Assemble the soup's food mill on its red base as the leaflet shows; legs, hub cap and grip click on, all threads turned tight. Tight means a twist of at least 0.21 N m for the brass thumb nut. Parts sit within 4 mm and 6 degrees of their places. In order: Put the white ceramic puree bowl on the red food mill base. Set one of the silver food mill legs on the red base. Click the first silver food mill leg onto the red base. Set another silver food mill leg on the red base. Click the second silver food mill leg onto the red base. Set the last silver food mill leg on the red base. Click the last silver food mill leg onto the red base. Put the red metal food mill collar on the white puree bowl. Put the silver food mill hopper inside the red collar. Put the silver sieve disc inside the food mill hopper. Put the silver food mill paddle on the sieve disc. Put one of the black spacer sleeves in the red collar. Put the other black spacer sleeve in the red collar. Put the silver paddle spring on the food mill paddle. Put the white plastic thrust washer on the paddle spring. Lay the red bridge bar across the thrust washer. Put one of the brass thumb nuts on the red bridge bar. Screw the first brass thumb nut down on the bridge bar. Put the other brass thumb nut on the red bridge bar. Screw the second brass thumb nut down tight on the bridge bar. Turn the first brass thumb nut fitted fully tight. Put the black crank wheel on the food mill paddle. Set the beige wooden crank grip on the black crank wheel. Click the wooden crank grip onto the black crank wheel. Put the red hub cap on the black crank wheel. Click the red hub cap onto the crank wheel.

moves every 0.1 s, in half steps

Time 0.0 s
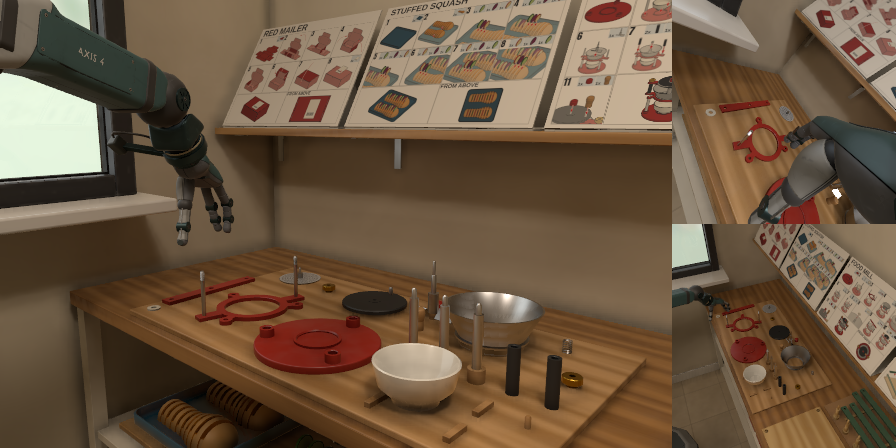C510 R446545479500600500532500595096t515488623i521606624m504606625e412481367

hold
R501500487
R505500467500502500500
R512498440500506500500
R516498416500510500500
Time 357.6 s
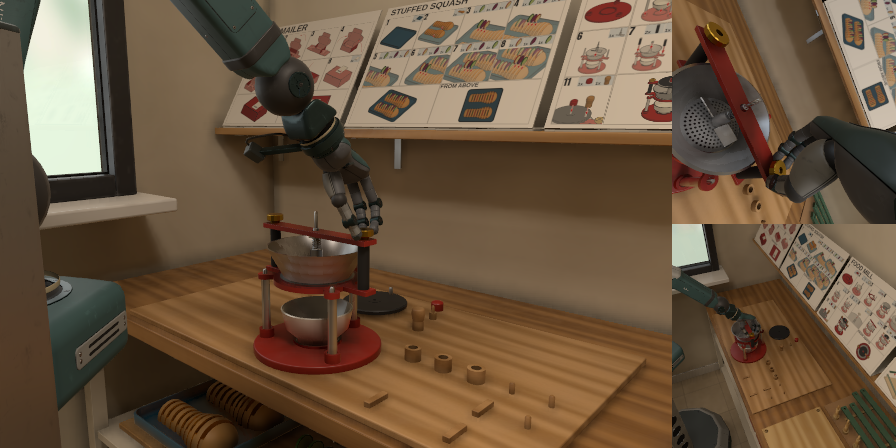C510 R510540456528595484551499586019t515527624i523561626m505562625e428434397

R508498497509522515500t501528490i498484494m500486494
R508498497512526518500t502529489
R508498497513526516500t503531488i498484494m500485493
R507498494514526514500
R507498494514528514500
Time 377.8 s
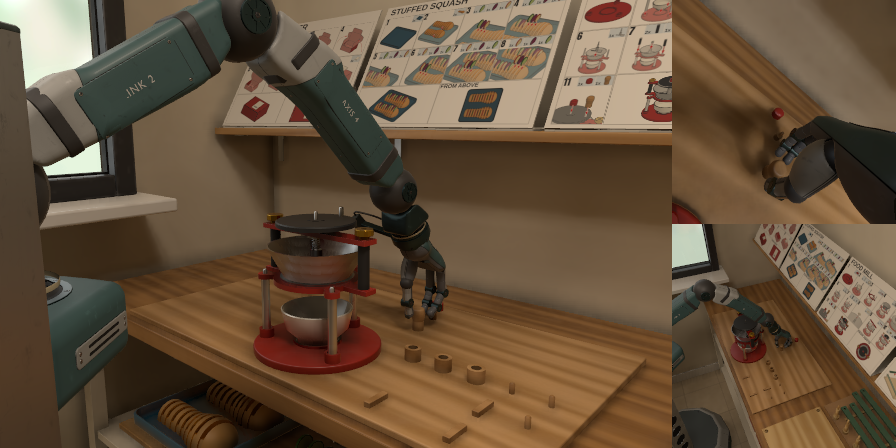C510 R537583492489599492577514562031t515524624i524570626m506569625e470470433

Rt500505500i500494500m500495500
Rt500504500i500494500m500495500
Rt500504500i500494500m500495500
Rt499500500i500494500m501500500
Rt500501499i500498499m500499499
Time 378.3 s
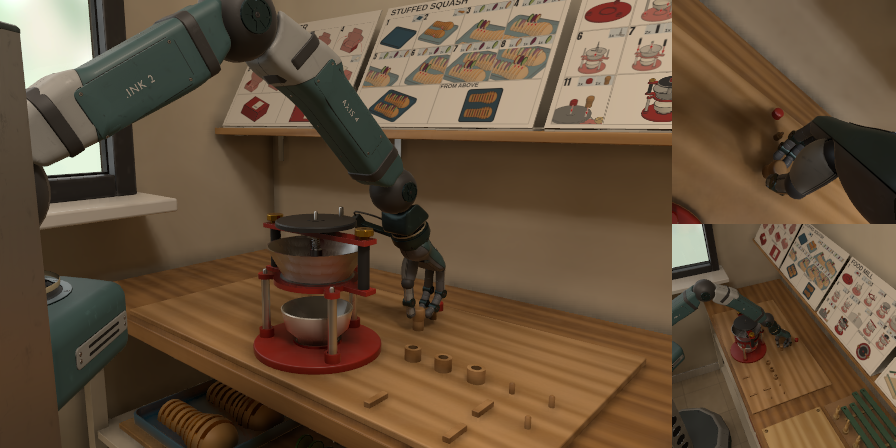C510 R537583492489599492577514562019t515528625i524563626m506563626e470470433

Rt500508498i499497499m500497499
Rt502515496i499495498m500494498
Rt501513497
hold
Rt501511497i499494498
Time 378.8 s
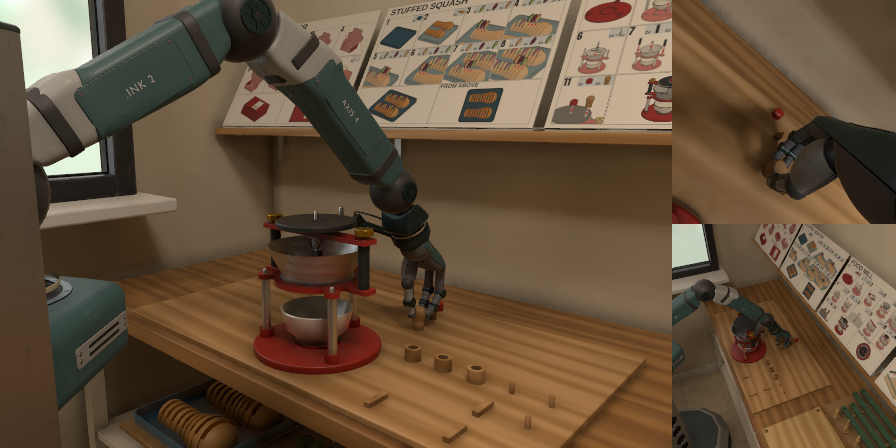C510 R537583492489599492577514562017t515530624i524562626m507562625e470470433

Rm499494498
hold
R500498500
R500482500
R500462500
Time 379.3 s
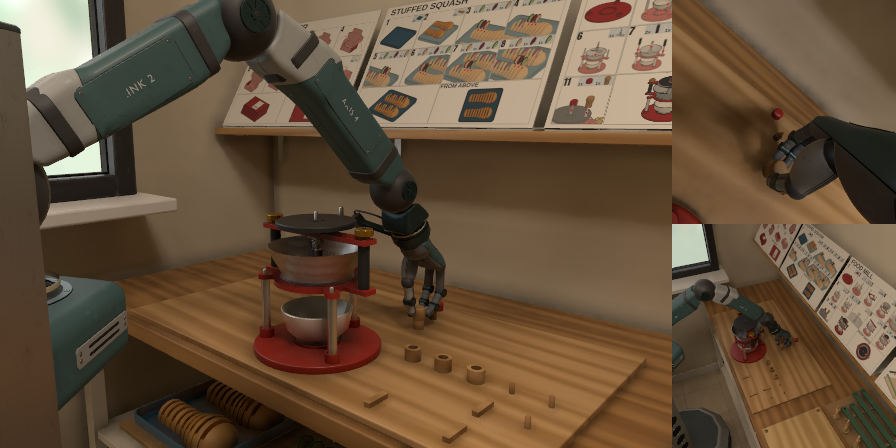C510 R537582492489599492577514562017t515530624i524562625m506562625e470470432

R500436500
R498414499
R496396498500498500500
R489384495
R473382491500498500500
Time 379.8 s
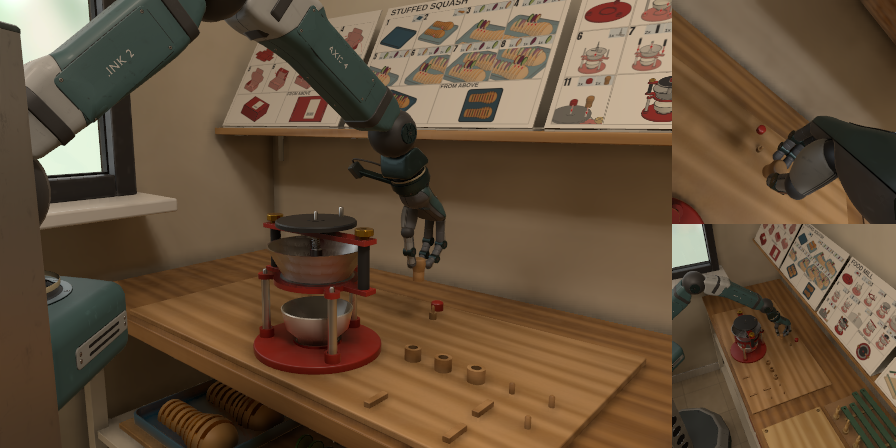C510 R536557491490599492577513563017t515530624i524562625m506562625e462458426

R455388488500496500500t501513496i499494498
R434400481499494502500t502514496i499493498m500493497
R419412477499494502500t502516496i499492498
R411418474499492502500
R411426474499492502500
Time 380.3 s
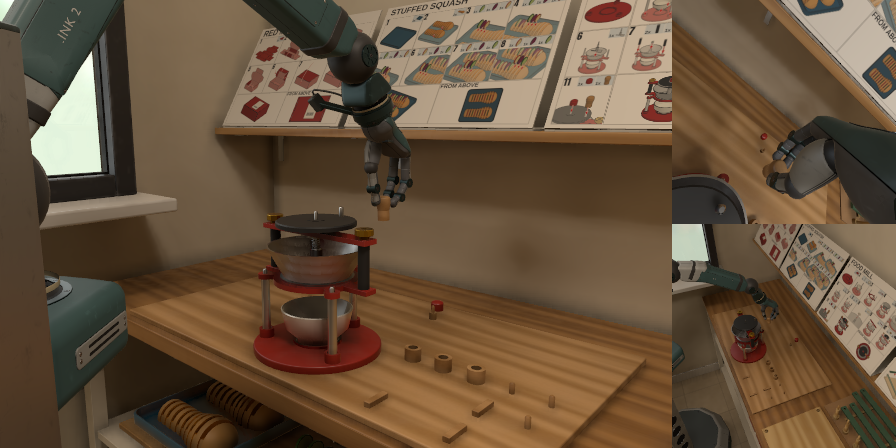C510 R518530486491599491573513567016t516531624i524562626m506562625e443441413

R421442478499492502500t501515495i498492497
R435460484499494502500
R456488490499496502500
R476512496
Rt500510497i499494499m500495498
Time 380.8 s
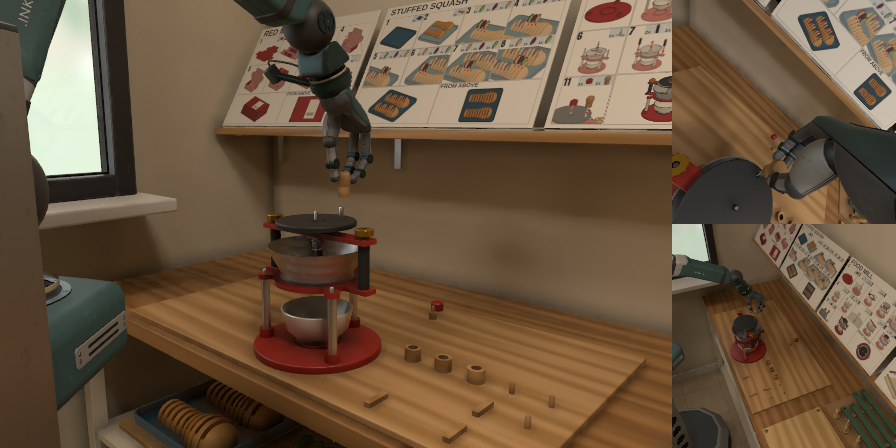C510 R503522481491599491570513570016t516530624i524562625m506562625e432436405

R497506501
hold
hold
hold
hold
R500502500499500502500
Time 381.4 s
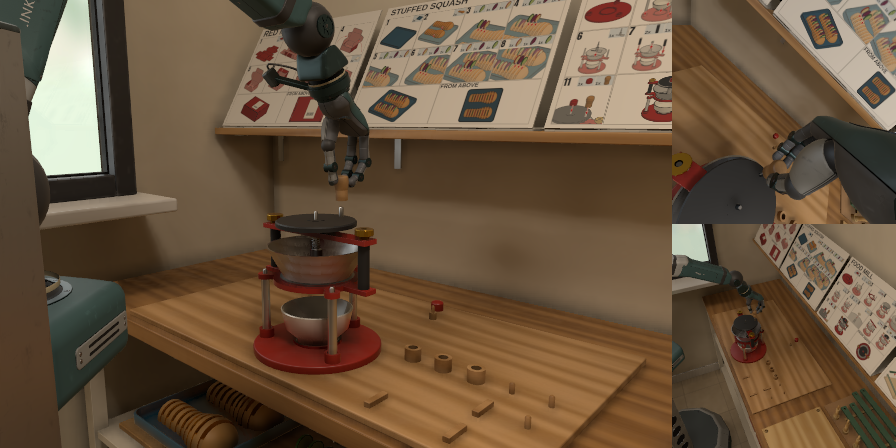C510 R502523481490599491570514570017t516530624i524562626m506562625e432436405

R500506500498502504500
R502510501
R500512500
R500514500
R500516500
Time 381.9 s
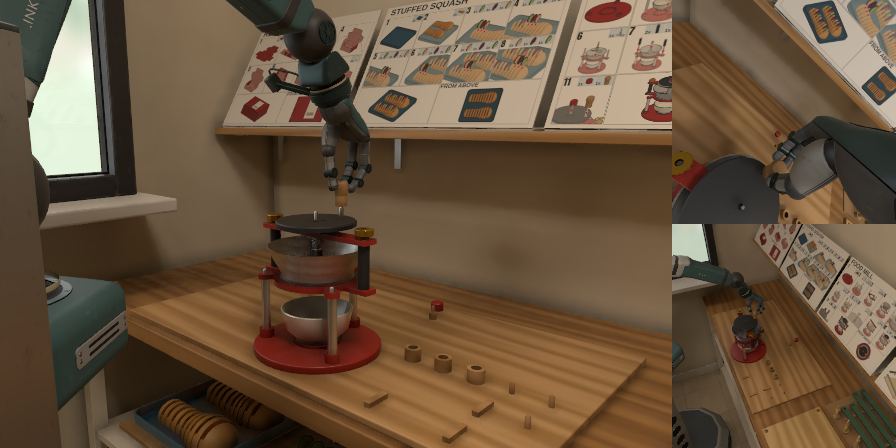C510 R502526481489599490570515569017t516530624i524562626m506562625e433436406

R500520500
R500520500
R500512500
hold
hold
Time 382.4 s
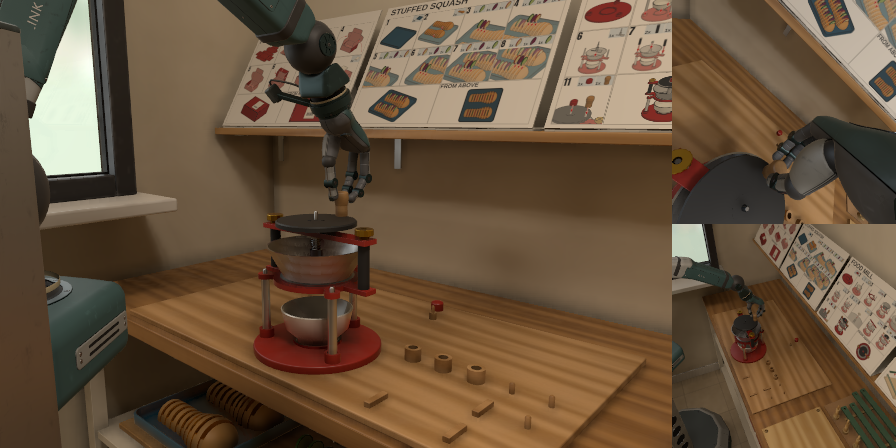C510 R503530482489599490570515569017t516530624i524562626m506562625e434437407

R506498490500504500500
R513498479500506500500
R515498469500506500500
R511500463500508500500
R506500459500508500500
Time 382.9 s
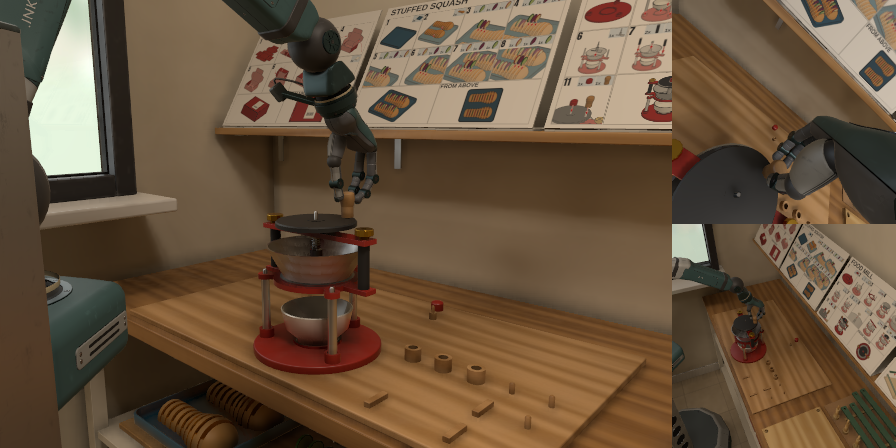C510 R505530477488599491573515566017t516530624i524562626m506562625e433436405

R502500460500506500500
R495500461500506500500
R489500463
R487500469498502499500
R489502476
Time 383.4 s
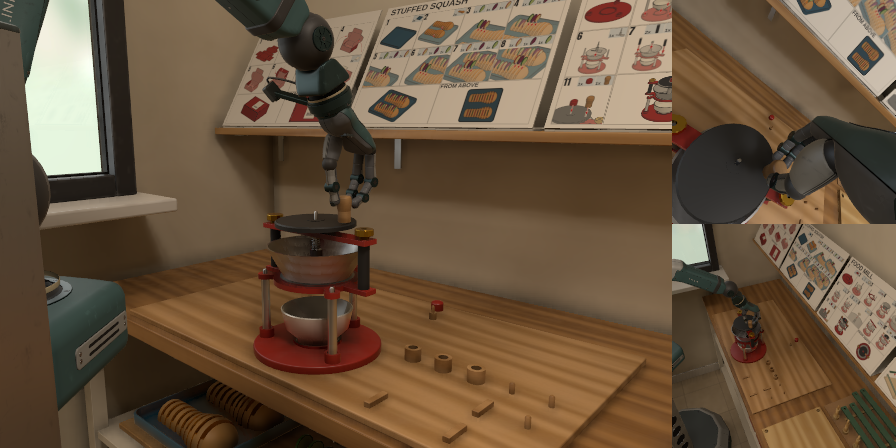C510 R503530466488599491577515562017t516530624i524562626m506562625e429434399

R493502486499502502500
hold
R500500500
hold
Rt500508498i499495498m500496498
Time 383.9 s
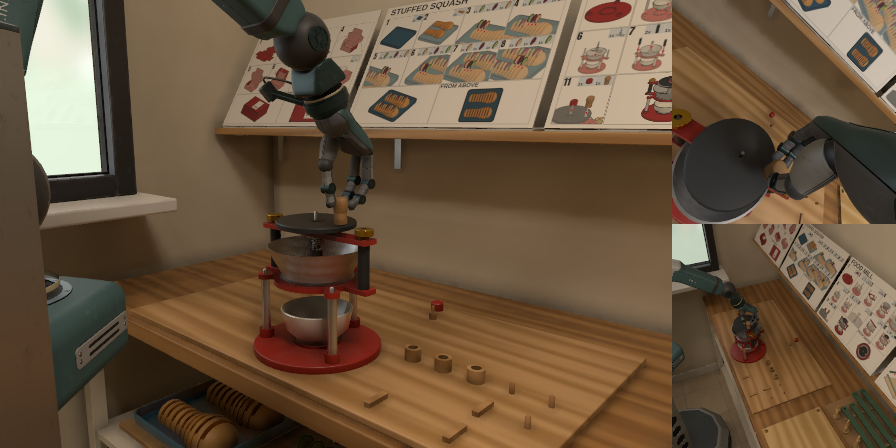C510 R502530464487599491577516561017t516530624i524562626m506562625e428434398

Rt500503499i500498499m500499499
Rt500499500i500501500m500501500
R500498500t500497500i500504500m500503500
Rt500495500i500505500m500505500
Rt500491500i499511500m500510500
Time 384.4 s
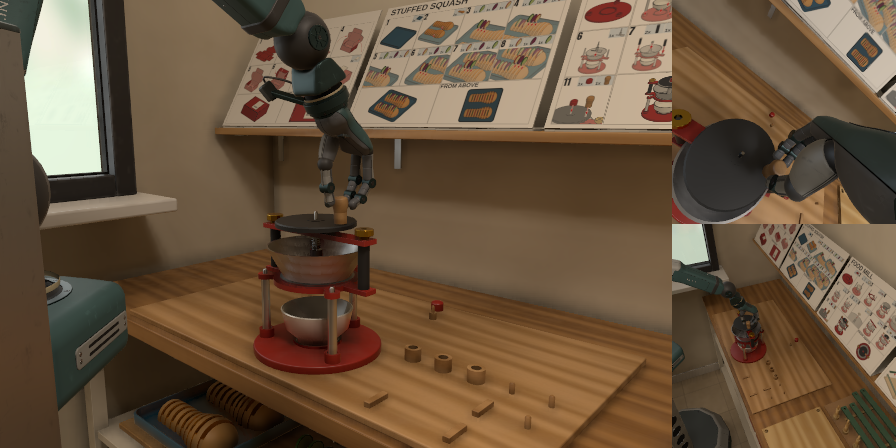C510 R502530464487599491577516561023t515526624i524565626m506565625e428434398

Rt500495500i500508500m500508500
Rm500504500
Ri500501500
Ri500499500
R500498500
R500488500
